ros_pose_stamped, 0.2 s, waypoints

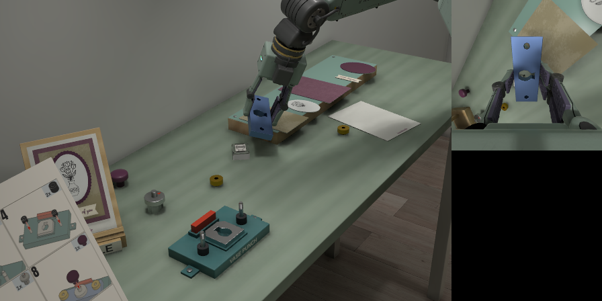R 665 94 87, 37 9 -93, -64 -69 -32, 47. Base. Camera -106 1023 660, 60 -64 -48, -74 -67 -4
pose: {position: {x: 0.6647, y: 0.0943, z: 0.0866}, orientation: {x: -0.907, y: 0.375, z: -0.157, w: 0.112}}
gripper: {position: 0.0468}
base: {forward: 0.0000, left: 0.0000, turn_left: 0.000}

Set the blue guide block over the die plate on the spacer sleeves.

pose: {position: {x: 0.6383, y: 0.1297, z: 0.0891}, orientation: {x: -0.953, y: 0.226, z: -0.172, w: 0.104}}
gripper: {position: 0.0366}
base: {forward: -0.0002, left: 0.0001, turn_left: 0.000}
